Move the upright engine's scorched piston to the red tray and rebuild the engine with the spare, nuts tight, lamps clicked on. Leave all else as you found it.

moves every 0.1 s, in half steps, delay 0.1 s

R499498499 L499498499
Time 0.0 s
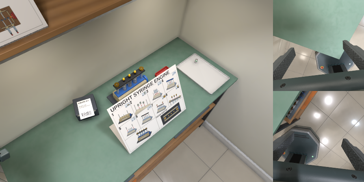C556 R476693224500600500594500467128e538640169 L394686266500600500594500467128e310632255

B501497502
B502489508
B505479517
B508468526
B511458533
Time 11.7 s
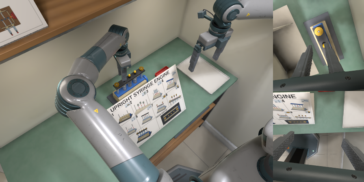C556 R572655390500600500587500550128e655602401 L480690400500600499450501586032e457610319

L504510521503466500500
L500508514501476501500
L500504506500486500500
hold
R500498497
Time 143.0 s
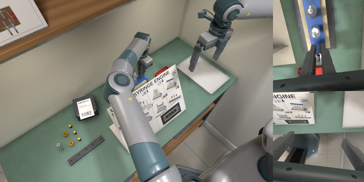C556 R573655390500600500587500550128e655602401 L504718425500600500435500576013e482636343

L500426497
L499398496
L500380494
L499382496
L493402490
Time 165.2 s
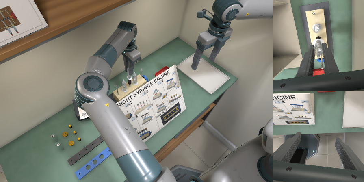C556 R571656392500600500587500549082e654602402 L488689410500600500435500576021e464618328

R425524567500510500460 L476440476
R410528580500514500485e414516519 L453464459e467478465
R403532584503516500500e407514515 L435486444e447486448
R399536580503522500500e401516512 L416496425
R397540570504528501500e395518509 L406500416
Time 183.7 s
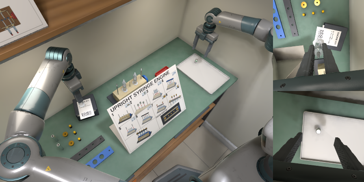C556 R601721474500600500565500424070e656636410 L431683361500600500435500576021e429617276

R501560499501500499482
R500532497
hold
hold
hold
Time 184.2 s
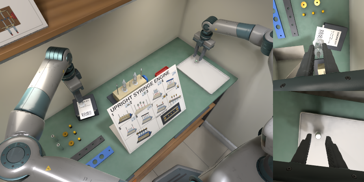C556 R601731474500600500565500424038e655642410 L431683361500600500435500576021e429617276

hold
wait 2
R501482499
R501464499e494482500
R500432497e499468499
R500412497500500500540e497456497
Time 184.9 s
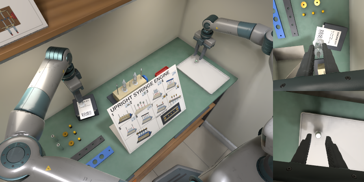C556 R601728474500600500565500424038e655641410 L431683362500600500435500576021e429617276

R500416497500500500540
R500434497500500500540
R500462497500500500540
R501482499500500500540
R501496499500500500514
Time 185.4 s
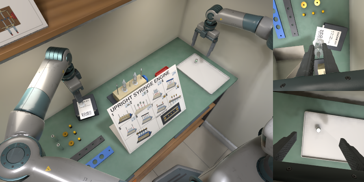C556 R601714474500600500565500424123e656633409 L431683361500600500435500576021e429617276

hold
R500498497
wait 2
R501512499500500500460
R501532499500500500460
R500562497500500500460
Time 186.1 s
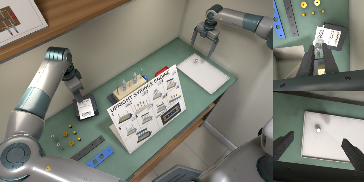C556 R601715474500600500565500424107e656634410 L431683361500600500435500576021e429617276

R500582497500500500460
R500580497500500500460
R501560496500500500485
R500532497
hold
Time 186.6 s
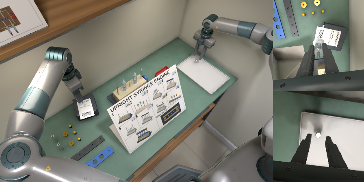C556 R601730474500600500565500424038e655641410 L431683362500600500435500576021e429617276

hold
R501498499
hold
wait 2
R501506496
R500516497
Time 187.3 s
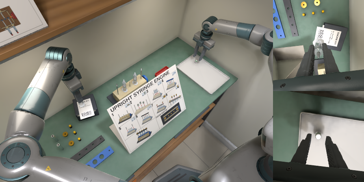C556 R601732474500600500565500424038e654642410 L431683361500600500435500576021e429617276

R501532499
R501544499
R501544499
R500534497
hold
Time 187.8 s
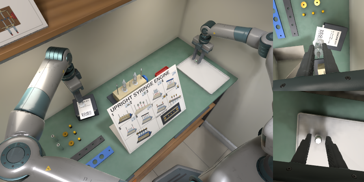C556 R601739474500600500565500424038e653646411 L431683362500600500435500576021e429617276

hold
hold
R500498497500500500472
hold
hold
hold
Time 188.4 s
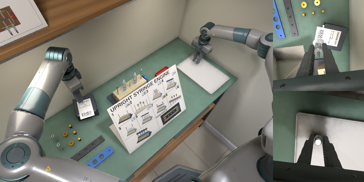C556 R601741474500600500565500424016e653647411 L431683361500600500435500576021e429617276

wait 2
R501482499
R501464499
R500440497
R494426492e499458499
R479428485e493458499
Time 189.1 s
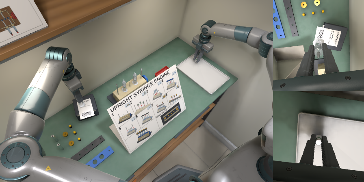C556 R601735474500600500565500424016e654642410 L431683361500600500435500576021e429617276

R460436475
R435446461
R416452451
R402452442
R397450440
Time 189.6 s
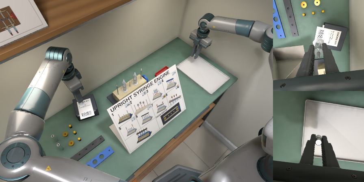C556 R589722467500600500565500424016e650635411 L431683361500600500435500576021e429617276

R396450437
R396450437
R396450437e431468502
R397452440
R395452438
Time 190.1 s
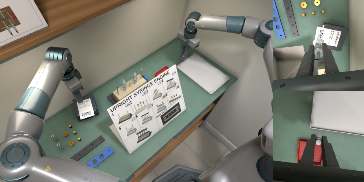C556 R568713455500600500565500424016e640630412 L431683361500600500435500576021e429617276

R395452438
R398450438
R398450438
R398450438
R397452440e408478482
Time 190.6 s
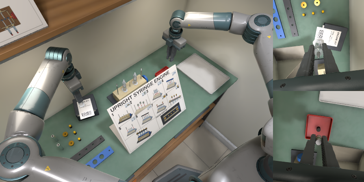C556 R543701441501600500565500424016e620622410 L431683361500600500435500576021e429617276

R395456438500498503500e405478479
R394462437e401482475
R392474435
R391484434
R391492434
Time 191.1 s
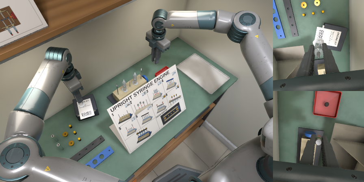C556 R519693427500600500565500424016e599618404 L431683361500600500435500576021e429617276

R389494435
R392496435
R398498438
R415502447
R435508458
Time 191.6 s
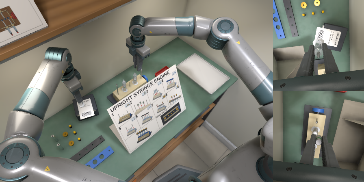C556 R495693414500600500565500424016e577620395 L431684361500600500435500576021e429617276

R460528475
R482546487
R496554496
R501548499
R503530500
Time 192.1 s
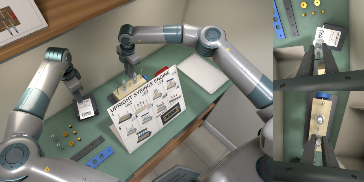C556 R488701410500600500565500424016e572626393 L431683361500600500435500576021e429617276

hold
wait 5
R503498497
hold
R506498497
hold
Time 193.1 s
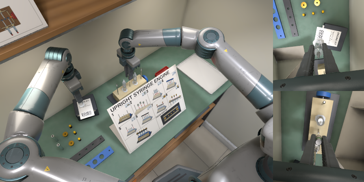C556 R487704410500600500565500424016e572627393 L431683361500600500435500576021e429617276

hold
hold
hold
R503514500
R503530500e484518496
R503544500
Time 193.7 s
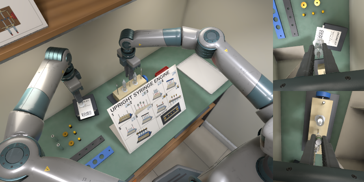C556 R488705410500600500565500424016e572628393 L431683361500600500435500576021e429617276

R503544500
R504534499
R504522499
R504514499
R503510500
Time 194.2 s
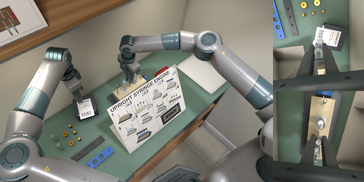C556 R488713410500600500565500424016e571632393 L431684361500600500435500576021e429617276

R503508500
hold
hold
hold
hold
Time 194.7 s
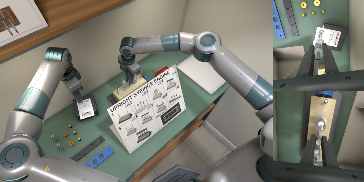C556 R488715410500600500565500424016e571633393 L431683361500600500435500576021e429617276

hold
hold
R503496500
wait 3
R504502499
R504506499
R504512499
R504512499
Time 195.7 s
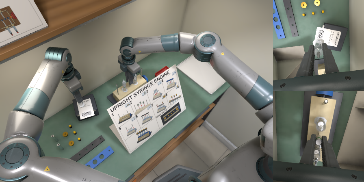C556 R488716410500600500565500424016e571633393 L431683361500600500435500576021e429617276

hold
hold
hold
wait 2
R504500499501502499522
hold
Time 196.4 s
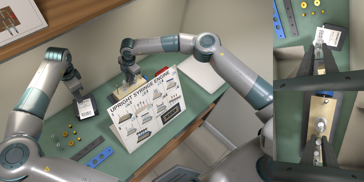C556 R488717410500600500565500424037e571634394 L431683361500600500435500576021e429617276

R501498499500500500500
hold
R501488499
R504472499
R504442499
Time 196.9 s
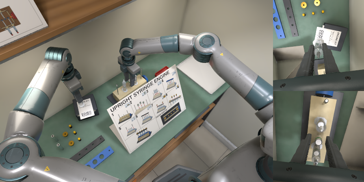C556 R488716410500600500565500424038e571633393 L431684361500600500435500576021e429617276

R504408499
R506390500
R507394501
R518418507 L510498504
R538448518 L520498514
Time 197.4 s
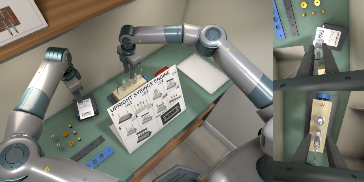C556 R489696411500600500565501424038e573622393 L431683361500600500435500576021e429617276

R564472532 L541496532
R591486551 L565496553
R609494560 L585496570
R619496565e598490543 L597496579
R620496566 L599496582e547490589
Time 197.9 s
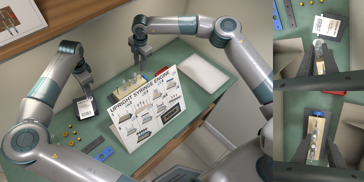C556 R507692421499600500565501424038e591618401 L444683373500600499435501576021e434615289

R619496565 L598496580503500500500e551490590
R619496565 L598496580
R622498565 L598496580
R622496567 L601496580
R622498567 L599496582
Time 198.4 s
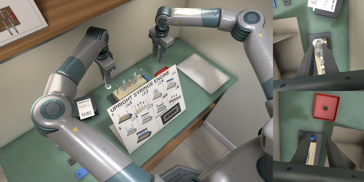C556 R533692436499600500565501424038e614617408 L465683391500600500435500576021e446614308

R620496566 L599496582
R619496565 L595496577
R619496565e574506505 L585500568
R618496563 L567506552
R603496555 L544522535
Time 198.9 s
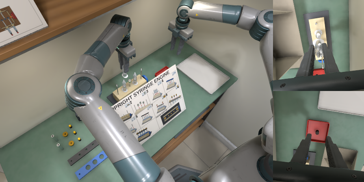C556 R559692451499600500565500424038e634619410 L485683408500600500435500576021e462615325

R578496541 L523540517e523524528
R547498524 L509554506e509528517
R521498510 L500554500
L497540497
L499520496
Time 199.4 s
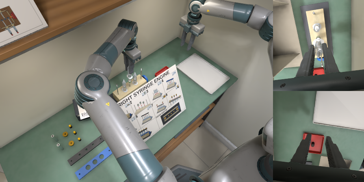C556 R570692457499600500565500424038e641620410 L488693411500600500435500576021e464619328

hold
hold
hold
hold
hold
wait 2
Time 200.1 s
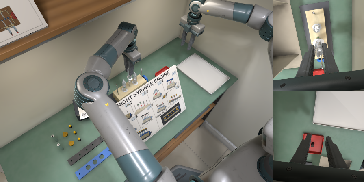C556 R570692457500600500565500424038e642620410 L488694410500600500435500576021e463620328

hold
R497498494 L497498494
hold
L496498496
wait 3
L500506497
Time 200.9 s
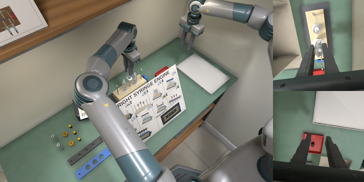C556 R570692457500600500565500424038e641620410 L488694410500600500435500576021e463620328

L500514497
L500522497
L500522497
L500518497
L500512497
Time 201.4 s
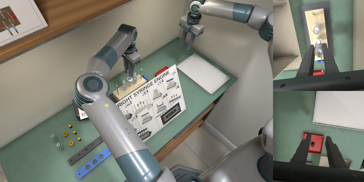C556 R570692457500600500565500424038e641620410 L488698410500600500435500576021e463622328

R499496496 L500510497
L499510496
L500508494
hold
L500500497
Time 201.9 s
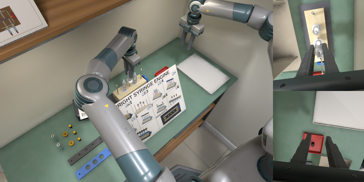C556 R570692457500600500565500424038e641620410 L488700410500600500435500576021e462623329

hold
hold
L500514497
L500532497
L499556496
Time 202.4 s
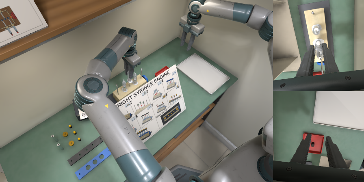C556 R570692457500600500565500424038e641620410 L488701410500600500435500576021e463624329

L500568497
L499562496
L500544497
hold
L500508497
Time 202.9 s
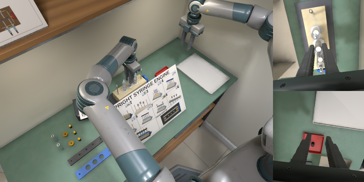C556 R570692457500600500565500424038e641620410 L488714410500600500435500576021e462631330

L500500497
hold
hold
L500500497500500500521
hold
hold
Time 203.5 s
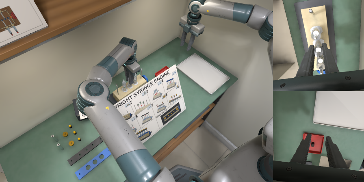C556 R570692457500600500565500424038e641620410 L488715410500600500435500576038e462632330

hold
L500488497
L499474496
L500448497
L499416496
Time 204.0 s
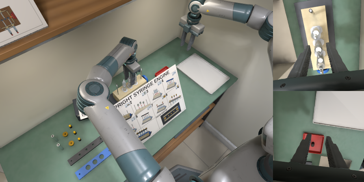C556 R570692457500600500565500424038e641620410 L488713410500600500435500576042e462631330

L499402496
L496404493
L487428482499500499518
L473452468e482472476
L455474446
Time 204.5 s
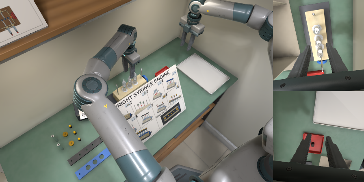C556 R570692457500600500565500424038e641620410 L487695409500600500435500576056e461620326

L436488425
L425494411
L418496404
L415496401
L416498400
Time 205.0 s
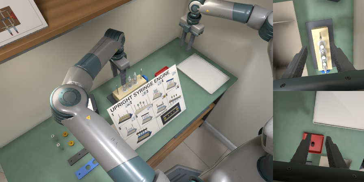C556 R569692457500600500565500424038e641620410 L474692394500600500435500576060e448618313

L416498400e439500406
L416498400e444500403
L418498399
L423504396
L432510390
